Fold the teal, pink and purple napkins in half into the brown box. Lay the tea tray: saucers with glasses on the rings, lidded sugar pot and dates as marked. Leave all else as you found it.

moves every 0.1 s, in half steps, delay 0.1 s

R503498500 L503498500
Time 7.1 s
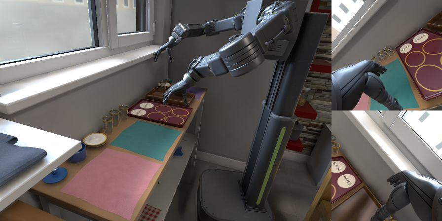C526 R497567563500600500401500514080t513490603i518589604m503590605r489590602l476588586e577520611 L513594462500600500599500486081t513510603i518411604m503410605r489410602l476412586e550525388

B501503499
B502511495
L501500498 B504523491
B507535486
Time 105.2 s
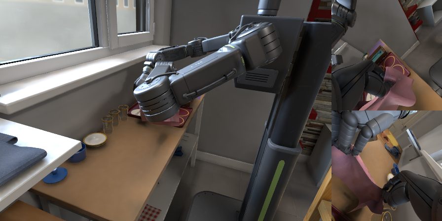C526 R476595484480598507465500406000t518539600i519548606m504530601r489539602l477540592e547543546 L511595471495600502465500406000t516462600i515451605m504463605r489462603l477461592e497551372

B500430499
B500432499
B499436500
B499440500
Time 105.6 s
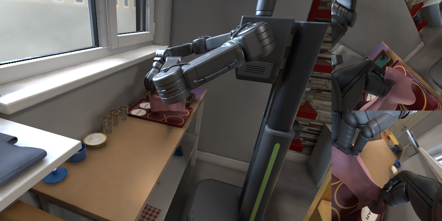C526 R486595511480598507465500406000t518539600i519548606m504530601r489539602l477540592e557543573 L521595497495600501465500406000t516462600i515451605m504463605r489462603l477461592e507551399

B500445499
B500450499
B500456500
B500462500
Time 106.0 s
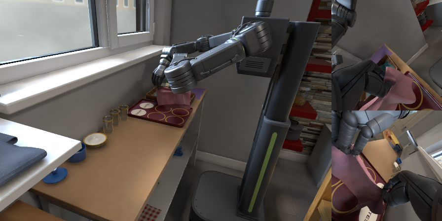C526 R492595528480598507465500406000t518539600i519548606m504530601r489539602l477540592e564543593 L528595515495600501465499406000t516462600i515451605m504463605r489462603l477461592e514551419

B500469500
B500476500
B500484500
B500491500
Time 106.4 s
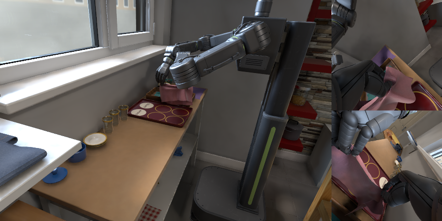C526 R496595538480598507465500406000t518539600i519548606m504530601r489539602l477540592e568543603 L531595525495600501465499406000t516462600i515451605m504463605r489462603l477461592e518550429

hold
hold
hold
hold
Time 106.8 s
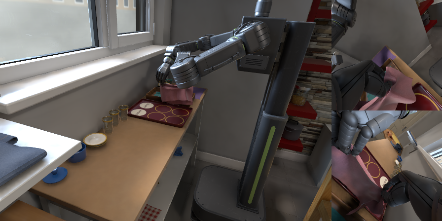C526 R496595538480598508465500406000t518539600i519548606m504530601r489539602l477540592e568543604 L531595525495600502465500406000t516462600i515451605m504463605r489462603l477461592e518551429

hold
hold
hold
hold
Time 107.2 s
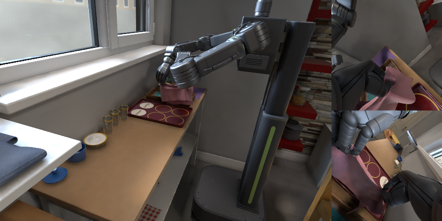C526 R496595538480598508465500406000t518539600i519548606m504530601r489539602l477540592e568543604 L531595525495600502465500406000t516462600i515451605m504463605r489462603l477461592e518551430

hold
hold
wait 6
R496500502 L496502502
R491504505 L491504505
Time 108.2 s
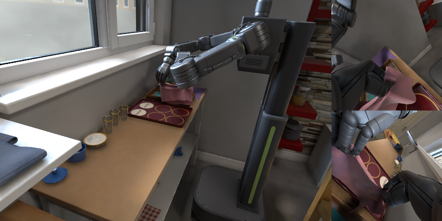C526 R496595538480598508465500406000t518539600i519548606m504530601r489539602l477540592e568543604 L531595525495600502465500406000t516462600i515451605m504463605r489462603l477461592e518551430

R479508511 L477508513
R466514517500500503500 L465514519
R454518523 L453518524
R451522528501498506500 L449522529500498500500
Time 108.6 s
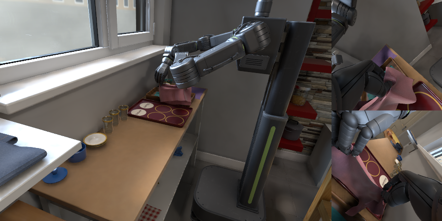C526 R493597540480598508465500406000t518539600i519548606m504530601r489539602l477540592e567544602 L528597527495600502465500406000t516462600i515451605m504463605r489462603l477461592e517551432

R457526532 L456524534
R470528535499500504500 L469526537
R488528541498500503500 L485526542
R501526544496500505500 L501526544499500502500
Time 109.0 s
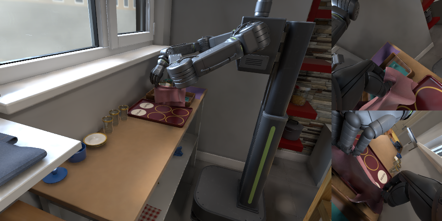C526 R486601545478597507466499406000t518539600i519548606m504530601r489539602l477540592e566546599 L521601533495600501465500406000t516462600i515451605m504463604r489462603l477461592e517553438

R512526547495500504500 L513526545
R517526546 L517526546496500502500
R517524546495500504500 L518526545
R518524545495500504500 L518524542e499510550
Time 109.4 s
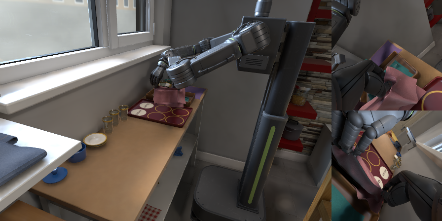C526 R487605552476597505466496406000t517539600i519548606m504530601r489539602l477540592e570549602 L522605539495600500465498406000t516462600i515451605m504463604r489462603l477461592e517556445

R518522542495500504500 L518522542499498502500
R518522542494500501500 L516520541
R516520541494500501500 L516520541499500502500
R516522541494500501500e521510512 L518520539499500502500
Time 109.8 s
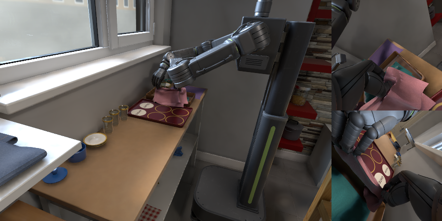C526 R489609558475597502466493406000t517539600i519548606m504530601r489539602l477540592e575552605 L524609546494600499466497406000t516462600i515451605m504463604r489462603l477461592e517557452

R518520539495500504500 L518520539498500503500
R516520541495500504500 L518520539
R518520539495500504500 L518520539
R516522538493500502500 L516520538497500500500
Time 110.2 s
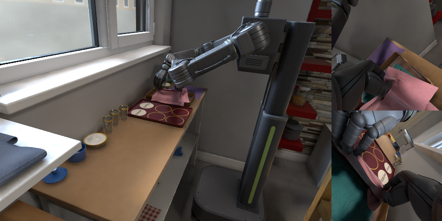C526 R492612565474596499466490407000t517539600i519548606m504530601r489539602l477540592e579554607 L527612552494600498466496406000t516462600i515451605m504463604r489462603l477461592e518559459

R516522535 L516522535
R515524532493500502500 L515524532497500500500
R514526531 L514524531
R512526530495500504500 L513526528499500502500
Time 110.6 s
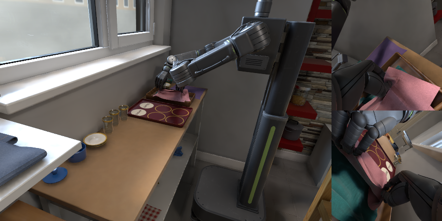C526 R494616570473596495466486407000t517540600i519548606m504530601r489539602l477540592e582556608 L529616558494600496465494406000t516461600i515451605m504464604r489462603l477461592e520561465

R512526530495502504500 L513526528499500502500
R512526530 L512526527498500503500
R513526528494500501500 L512526527
R512526527494500501500 L512524527
